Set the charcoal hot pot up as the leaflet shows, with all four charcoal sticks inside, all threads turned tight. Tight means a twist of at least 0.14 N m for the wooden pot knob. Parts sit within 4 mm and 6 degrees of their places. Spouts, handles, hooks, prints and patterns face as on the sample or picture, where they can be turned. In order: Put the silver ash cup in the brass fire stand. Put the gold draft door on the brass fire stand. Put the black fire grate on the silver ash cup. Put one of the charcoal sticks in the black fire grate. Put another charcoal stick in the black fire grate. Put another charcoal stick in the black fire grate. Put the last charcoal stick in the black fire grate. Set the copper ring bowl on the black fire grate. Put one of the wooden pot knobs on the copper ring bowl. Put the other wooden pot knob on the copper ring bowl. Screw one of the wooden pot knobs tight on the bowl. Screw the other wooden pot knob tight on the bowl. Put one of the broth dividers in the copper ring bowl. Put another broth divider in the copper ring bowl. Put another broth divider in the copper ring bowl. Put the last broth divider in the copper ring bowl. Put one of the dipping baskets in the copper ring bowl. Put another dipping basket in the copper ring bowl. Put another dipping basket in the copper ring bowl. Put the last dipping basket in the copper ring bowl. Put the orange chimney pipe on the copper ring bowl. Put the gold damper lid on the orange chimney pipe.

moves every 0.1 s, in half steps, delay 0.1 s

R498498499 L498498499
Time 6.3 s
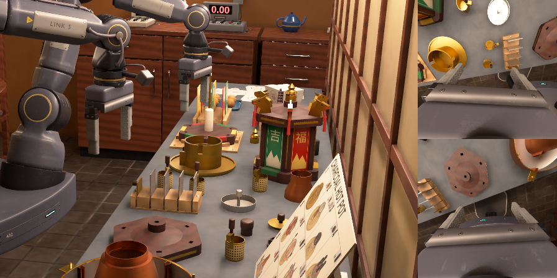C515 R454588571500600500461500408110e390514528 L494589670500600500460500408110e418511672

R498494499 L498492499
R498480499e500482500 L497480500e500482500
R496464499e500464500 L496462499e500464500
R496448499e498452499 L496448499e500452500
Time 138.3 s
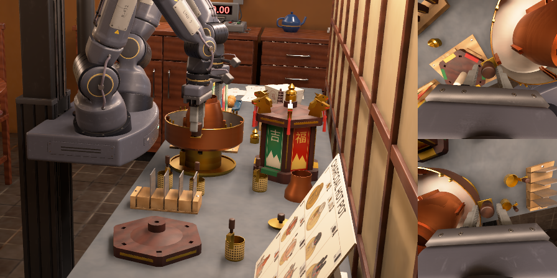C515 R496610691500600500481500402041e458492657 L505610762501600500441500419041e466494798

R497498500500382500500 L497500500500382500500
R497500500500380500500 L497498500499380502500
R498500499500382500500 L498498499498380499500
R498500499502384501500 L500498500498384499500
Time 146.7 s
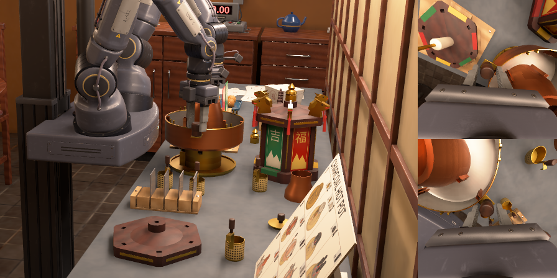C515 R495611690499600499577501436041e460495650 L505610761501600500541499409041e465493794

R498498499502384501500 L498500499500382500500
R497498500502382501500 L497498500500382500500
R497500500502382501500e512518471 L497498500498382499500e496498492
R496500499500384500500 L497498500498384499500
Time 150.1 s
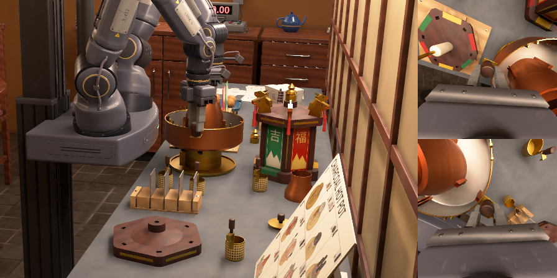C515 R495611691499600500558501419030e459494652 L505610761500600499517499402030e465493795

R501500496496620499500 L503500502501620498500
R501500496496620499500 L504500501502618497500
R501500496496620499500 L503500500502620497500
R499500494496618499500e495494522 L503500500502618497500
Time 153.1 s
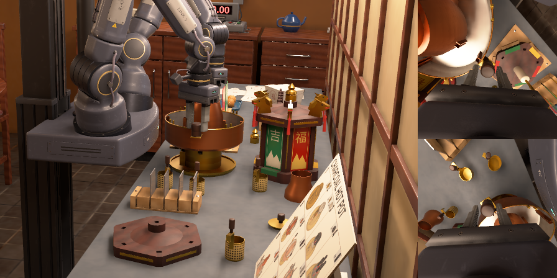C515 R496611691500600500421500562041e453489670 L505610761500600500456500590041e469498804

R497500498499454502500 L499500502500454497500
R497500495499412502500 L499500502498410499500
R497500495500388500500 L500500500500388500500
R497498498500382500500 L498500499500382500500
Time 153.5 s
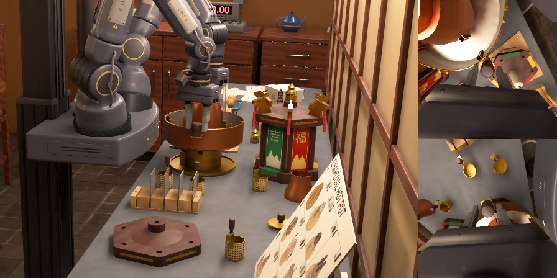C515 R495611690499600499406499535041e454490668 L505611761501600500431501572041e468497803

R497498500502382501500 L498498499500382500500
R497498500502382501500 L497498500498380499500
R498498499502384501500 L497498500497382500500
R498500499500382500500 L497500500499380502500
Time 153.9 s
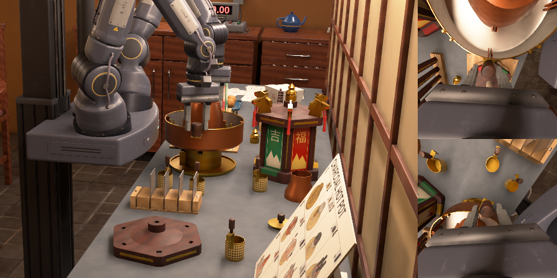C515 R495611690499600499411499454041e456491662 L505611761501600500400501497041e467495800

R498500499502384501500 L498500499499384502500
R497500500502382501500 L498500499500382500500
R497498500502382501500 L497498500500382500500
R497498500500384500500 L497498500500382500500
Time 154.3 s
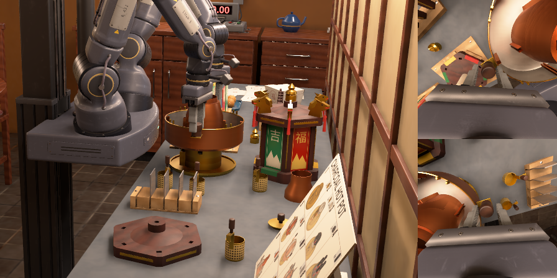C515 R495611690499600500475499403041e458493656 L505611761501600500436500423041e466494797

R498498499500384500500 L498498499498382499500
R498500499500382500500 L498498499498382499500
R497500500502382501500 L497498500499384502500
R497500500500382503500 L497500500499382502500
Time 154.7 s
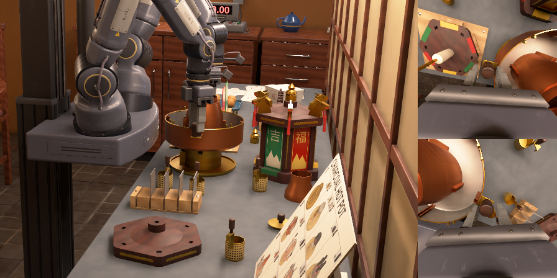C515 R495611690500600499554500416041e459494652 L505611761501600500514500401041e465493794

R497498500500384500500 L498500499500382500500
R498498499500382500500 L498500499498380499500
R498498499500382500500 L497498500498382499500
R499500502502382501500 L497498500500382500500
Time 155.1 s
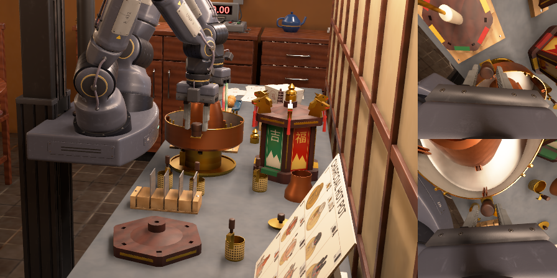C515 R495611690500600499599500484041e461496647 L505611761501600500583499444041e464492791

R497500500502382501500e514518470 L497498500500380500500e497498490
R498498499502382501500 L498500499498380499500
R498498499500382500500 L497500500498382499500
R497498500500390500500 L497498500499392502500
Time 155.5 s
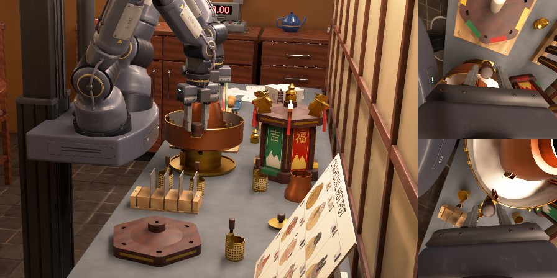C515 R495611690499600499578501563041e463500642 L505611761501600500597499526041e464491789

R497500500500428500500 L497498500499428502500
hold
R499500502500496500500
R497498500
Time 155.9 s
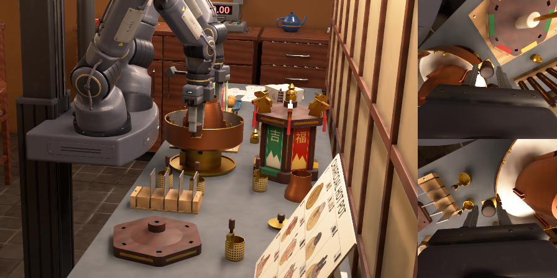C515 R495611690500600499536501593041e465502639 L505611761500600500571500570041e463491787

hold
R498498499500500500479 L497500500501500498479
hold
L500498500500500500500
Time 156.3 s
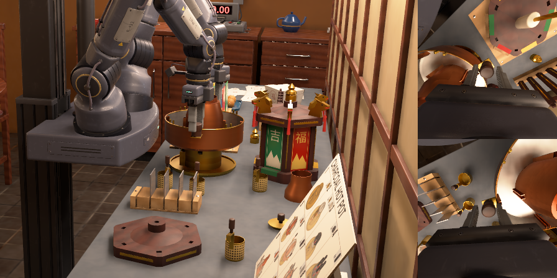C515 R495610690499600499535501594041e464501639 L505611761501600500571499570041e463490786

L500498500
hold
R498500496
R498500496500508500500 L500498503501508498500
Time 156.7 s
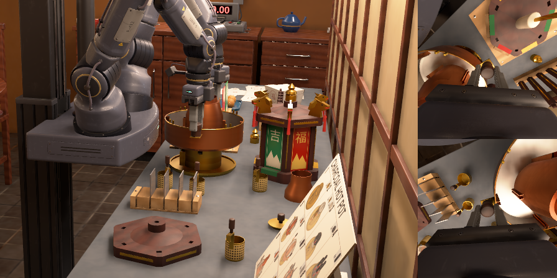C515 R495610690499600499535501594030e465502639 L505611761500600500571500570030e463491786

R498500496498548499500 L500498503501546498500
R498500496498590499500 L500498503501588498500
R498500496498614499500 L502498501501614498500
R498500496498620499500 L500498500501620498500
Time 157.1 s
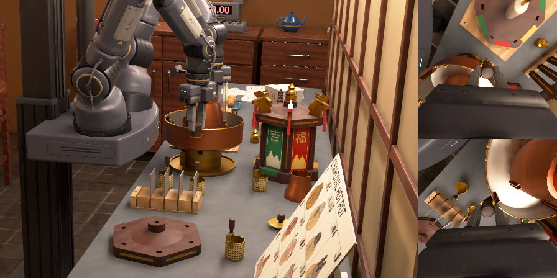C515 R495610690499600500570501571029e464500641 L505611761501600500593500536030e463491788

R498500496498618499500 L499500502501618498500
R498500496498622499500 L499500502501620498500
R498500496497618500500 L499500502501616498500
R498500496497620500500 L499500502501620498500
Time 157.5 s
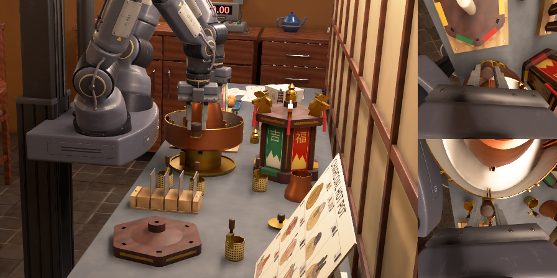C515 R495610690499600500600501496029e462497646 L505611761500600499589500454030e464492791

R498500496496620499500 L499500502501618498500
R498500496496622499500 L499500502501620498500
R498500496498620499500 L499500502501618498500
R498500496497620498500 L498500503501618498500
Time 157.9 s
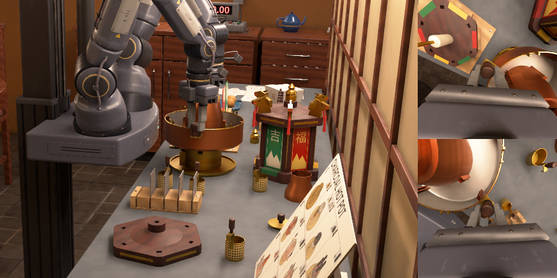C515 R495611690499600500572501431029e460495650 L505611761500600500536500407030e465493794

R498500496496620499500 L498500503501618498500
R498500496496618499500 L498500503501614498500
R498500496496592499500 L498500503501590498500
R498500496496568499500 L498500503501566498500
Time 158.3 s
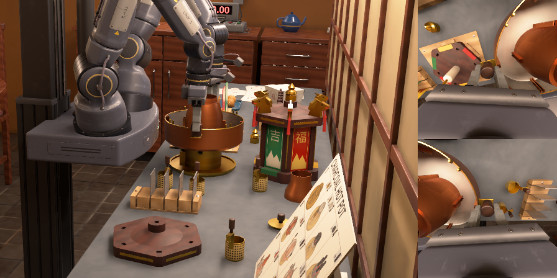C515 R495611690499600501488500401029e458493655 L505611761500600499448500415030e466494796

R498500496496554499500 L498500503501552498500
R498500496497550500500 L499500504501548498500
R497500498497550500500 L499500504501548498500
R497500498497550500500 L499500504501548498500
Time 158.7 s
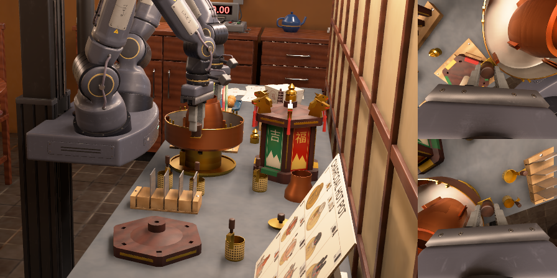C515 R495611690500600501452500412029e457492657 L505611761500600499420500441030e466495798

R497500498497550500500 L499500504501548498500
R498500496497548500500 L499500504502546497500
R498500496497536500500 L499498504502536497500
R498500496496526502500 L499498504501526498500
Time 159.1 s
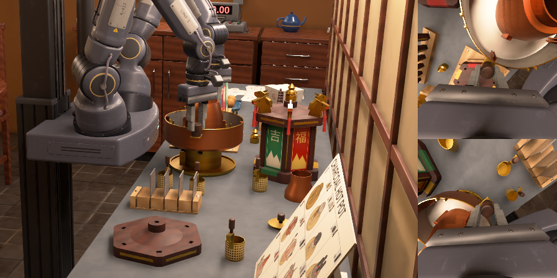C515 R495611690500600501429500430029e456491660 L505611761500600499406500466030e467495799

R498500499500496500500 L498498499500496500500
hold
hold
R497498500
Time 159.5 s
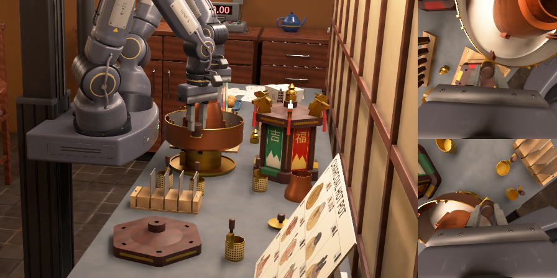C515 R495611690500600500426500433029e456491660 L505611761500600499404500471030e467495799

hold
R497498500500498500515 L500498500500498500514
hold
hold
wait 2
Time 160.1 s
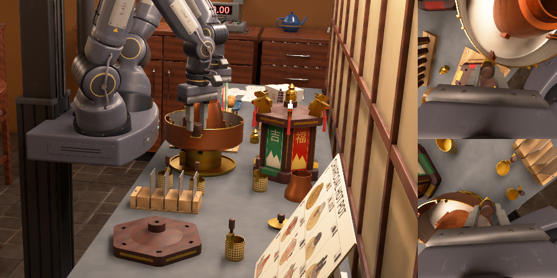C515 R495611690500600500426500433044e456491660 L505611761500600499404500471035e467495799

L497500500
R498496499 L497496500
R498478499 L497474500
R497456500 L497448500
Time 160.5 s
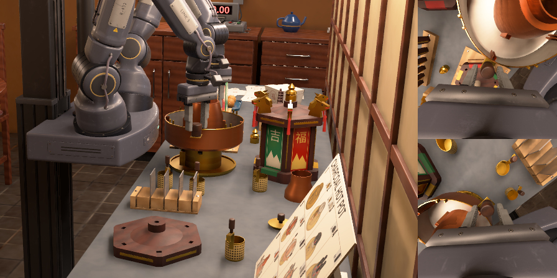C515 R495610690500600500426500433044e456491660 L505610761500600499404499470044e467495799

R495440496501504498500 L497426508501494498500
R494440488500508500500 L494418521500488500500
R488462470500516500500 L490426545500476500500
R482490452500524500500 L486440573500462500500
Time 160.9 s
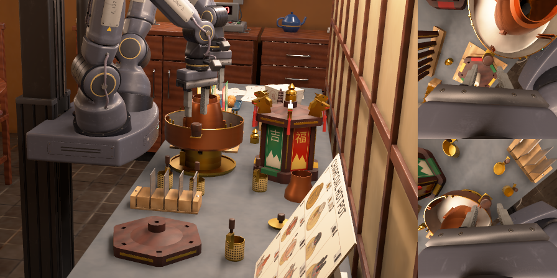C515 R494599689500600501424500435044e447490655 L504595764500600499406500465044e454492800

R475514432500534500500 L482446598500450500500
R472528417500542500500 L479448611502442501500
R464538400500550500500 L478458618502438501500
R462542393499552502500 L479472608502444501500
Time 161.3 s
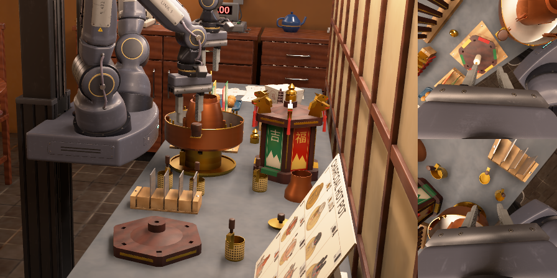C515 R489602674500600501410501457044e439489649 L501584784501600499425500433044e434491800

R460544389499556502500 L482484590502454501500
R461544391497556500500 L488492567502466501500
R466538407498548499500 L494498533503482500500
R474532426498538499500 L497500510503494500500
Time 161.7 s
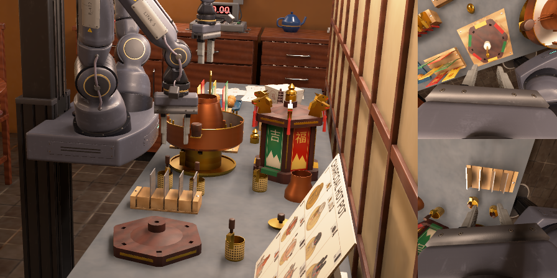C515 R482611652500600501400500495044e435490645 L498581801500600499448499414044e427490797

R481532447497526500500 L499500502
R489530471499514502500
R496520489
hold
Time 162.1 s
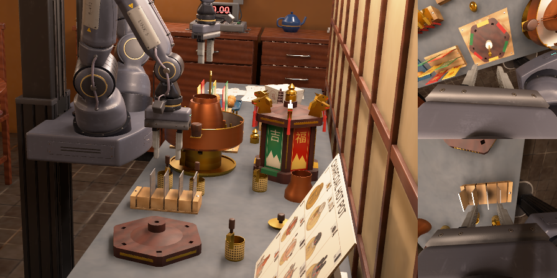C515 R478618643500600501401500511044e439491645 L498582801500600500449500414044e426490797

R498500499498500499500
hold
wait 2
R499498502500500500476
hold
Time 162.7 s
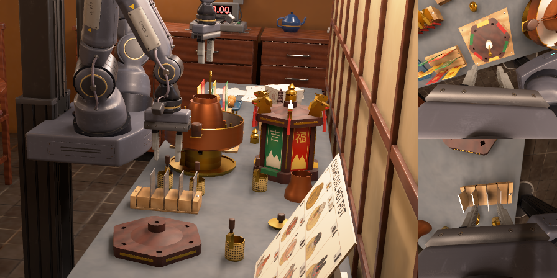C515 R478618642500600500401500512044e440491645 L498582801500600500449500414044e427490797

hold
hold
R498500499
hold
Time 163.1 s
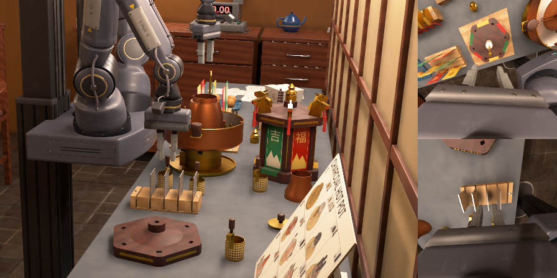C515 R478618642500600500401500512020e440491645 L498582801500600500449500414044e427490797

R498510499
R497528500
R496544502
R497550500
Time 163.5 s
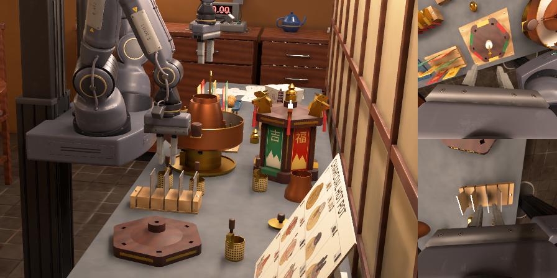C515 R478621642500600500401500512020e444492645 L498581801500600500449500414044e427490797

R499546502
R499542502
R497532500
R498514499
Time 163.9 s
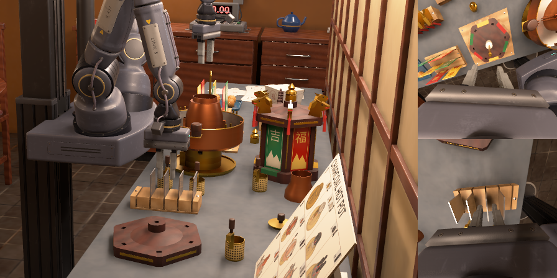C515 R478632643500600500401500512020e458496644 L498582801500600500449500414044e427490797

hold
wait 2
R498500499500500500480
hold
hold
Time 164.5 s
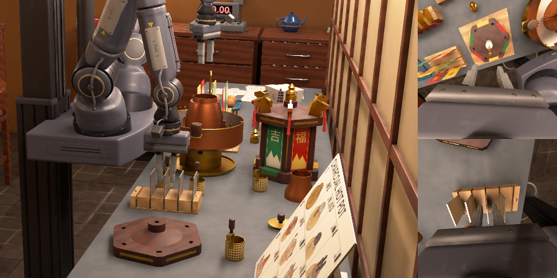C515 R478633642500600500401500512020e461498644 L498582801500600500449500414044e427490797

hold
hold
hold
R496486502
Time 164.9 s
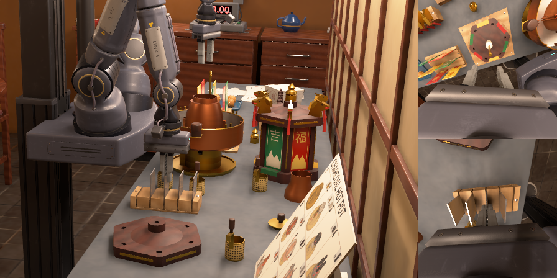C515 R478633642500600500401500511002e461498644 L498582801500600500449500414044e427490797

R496464502
R498438503
R498418503
R506414515500492500500
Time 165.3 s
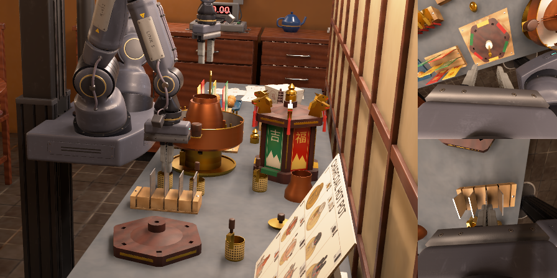C515 R478626643500600500401500511001e451494645 L498582801500600500449500414044e427490797

R520418533500480500500
R531424558500468500500
R540426575500458500500
R546426587500452500500
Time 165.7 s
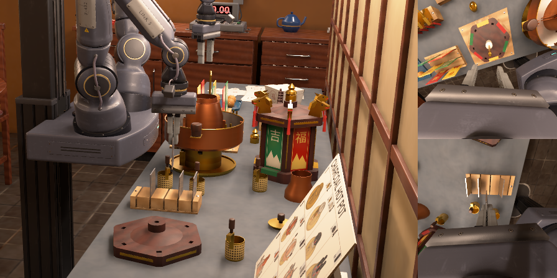C515 R483607651500600500400500495001e432490645 L498582801500600500449500414044e427490797

R549426592500450500500
R549428592500450500500
R551426596503446500500
R552436599502444501500
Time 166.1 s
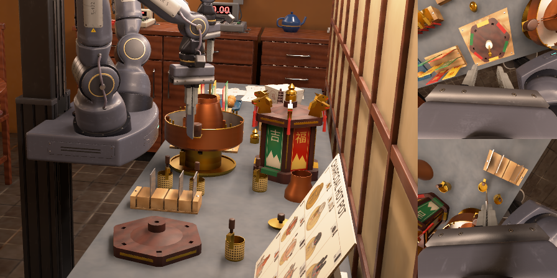C515 R493592670500600499408500460001e432490646 L498582801500600500449500414044e427490797

R555450602500444500500
R560460608500440500500
R559466610501438498500
R559470610503438500500
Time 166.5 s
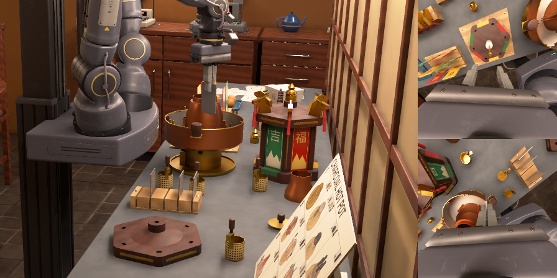C515 R505582691500600499433499426001e443489654 L498582801500600500449500414044e427490797

R559470613501438498500
R555476605500442500500
R550486595500448500500
R538504568501460498500
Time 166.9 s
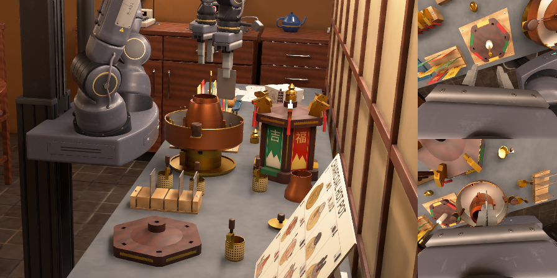C515 R517576714500600499470499405001e458491666 L498582801500600500449500414044e427490797

R524522544501474498500
R511540521501486498500
R503558505
R500564500
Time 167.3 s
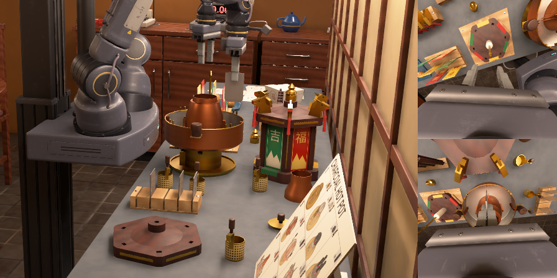C515 R522581723500600499486499401001e467495673 L498582801500600500449500414044e426490797

R498560499
R497538498
R497518498
hold
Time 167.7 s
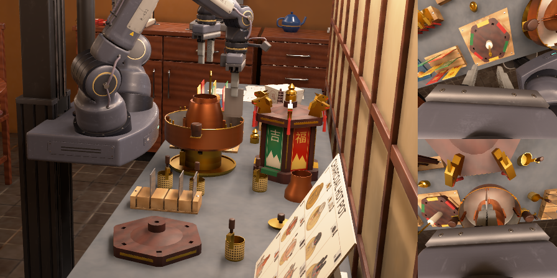C515 R522593723500600500486500401001e471498676 L498582801500600500449500414044e426490797

hold
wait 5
R498506496
R498516496
R498524496
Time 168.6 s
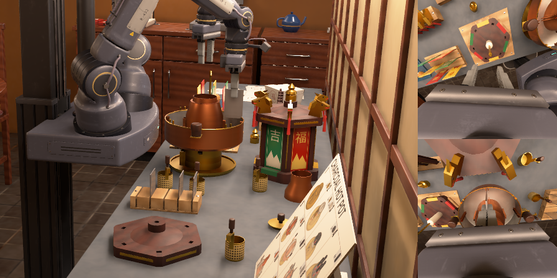C515 R522594723500600500486500401001e471498676 L498582801500600500449500414044e426490797

R498526499
R498536499
R497546498
R497552498
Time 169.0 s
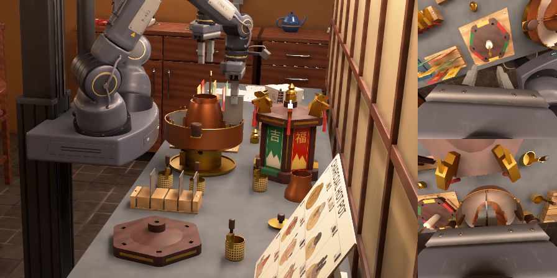C515 R522599723500600500486500401001e474499677 L498582801500600500449500414044e426490797

R498550499
R498540499
R498526499
R497512498
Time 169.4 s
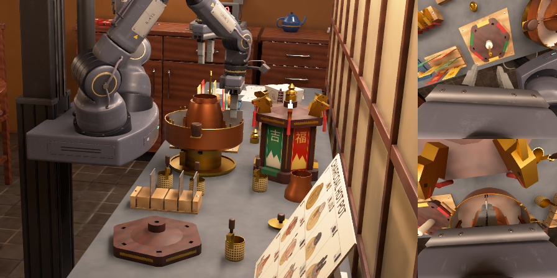C515 R522610723500600500486500401001e478502680 L498582801500600500449500414044e426490797

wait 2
R498498499
hold
R498498499500500500519
hold
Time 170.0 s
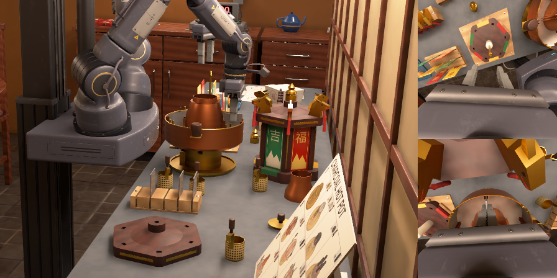C515 R522612723500600500486500401001e479503680 L498582801500600500449500414044e426490797

hold
hold
hold
hold
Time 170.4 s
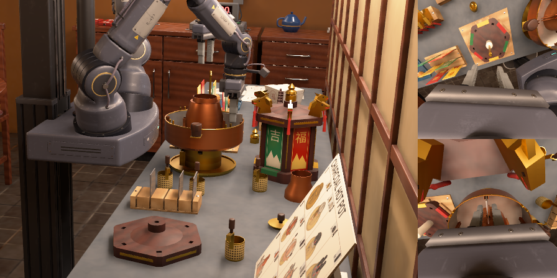C515 R522612723500600500486500401020e479503680 L498582801500600500449500414044e426490797

R498486499 L499502507
R497462500 L501508524
R497438498501498498500 L504516547
R493426489501494498500 L506524563
